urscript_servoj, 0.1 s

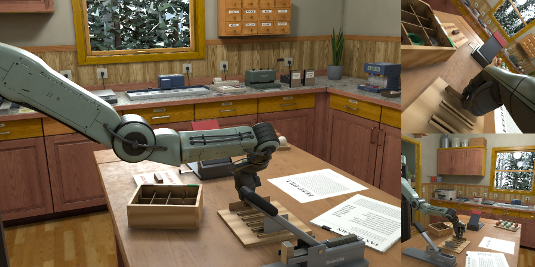R joints -42 46 44 37 -84 -97, 496 544 42, 12 11 -99, -70 71 -1, 0, tips 20 47 148, 31 64 150, 8 65 149, -13 48 77. Torso joints 708. Base. Camera 865 -515 574, -43 86 -27, 90 44 -2
servoj([-0.7391, 0.8063, 0.7687, 0.6481, -1.4700, -1.7003])
rq_move(255)
set_thumb([0.020, 0.047, 0.148])
set_index([0.031, 0.064, 0.150])
set_middle([0.008, 0.065, 0.149])
set_ring([-0.013, 0.048, 0.077])
set_torso([0.708])
set_base([0.000, 0.000, 0.0000])

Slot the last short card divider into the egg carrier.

servoj([-0.7383, 0.8023, 0.7846, 0.6474, -1.4802, -1.6939])
rq_move(254)
set_thumb([0.021, 0.058, 0.145])
set_index([0.029, 0.058, 0.147])
set_middle([0.008, 0.061, 0.147])
set_ring([-0.013, 0.048, 0.074])
set_base([0.000, 0.000, -0.0002])
